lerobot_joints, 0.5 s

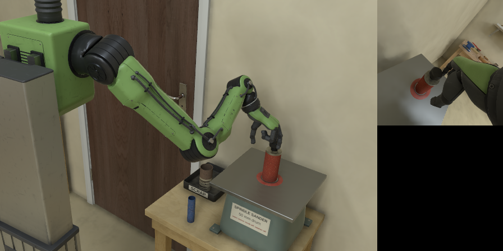R joints 20 38 93 -104 72, 488 -490 383, 1 0 -100, 13 -99 0, 46, tips 15 7 124, 13 93 125, 7 43 74, -10 40 66. Torso joints 893. Base. Camera -686 -792 1057, 79 40 -46, 47 -88 4
{"j1.pos": 19.5, "j2.pos": 37.7, "j3.pos": 93.3, "j4.pos": -104.2, "j5.pos": 72.5, "grip.pos": 48, "thumb_x.pos": 14.8, "thumb_y.pos": 6.6, "thumb_z.pos": 124.2, "index_x.pos": 13.1, "index_y.pos": 93.1, "index_z.pos": 124.6, "middle_x.pos": 6.6, "middle_y.pos": 43.1, "middle_z.pos": 73.7, "ring_x.pos": -9.9, "ring_y.pos": 40.2, "ring_z.pos": 65.5, "t1.pos": 893.3, "forward.pos": 0.0, "left.pos": 0.0, "turn_left.pos": 0.0}

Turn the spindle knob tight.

{"j1.pos": 20.1, "j2.pos": 35.4, "j3.pos": 94.2, "j4.pos": -100.3, "j5.pos": 64.5, "grip.pos": 41, "thumb_x.pos": 15.4, "thumb_y.pos": 6.9, "thumb_z.pos": 124.3, "index_x.pos": 15.1, "index_y.pos": 79.9, "index_z.pos": 125.4, "middle_x.pos": 6.6, "middle_y.pos": 43.2, "middle_z.pos": 73.2, "ring_x.pos": -9.9, "ring_y.pos": 40.2, "ring_z.pos": 65.6, "t1.pos": 893.2, "forward.pos": 0.0, "left.pos": 0.0, "turn_left.pos": 0.1}
